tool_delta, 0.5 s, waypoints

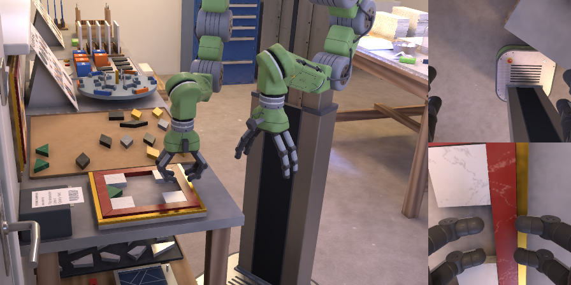R -60 642 1219, -1 100 0, 96 1 26, 27, tips 18 -21 131, 18 22 130, -18 22 131, -18 -22 131. L 156 545 1152, 0 100 0, -76 0 65, 126, tips 18 74 147, 18 -74 147, -18 -74 147, -18 74 147. Base. Camera 682, 2 40 92, 100 -5 0

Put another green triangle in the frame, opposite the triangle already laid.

R616366496505498566509t500495500i500505500m500505500r500496500 L500501500 B500500500
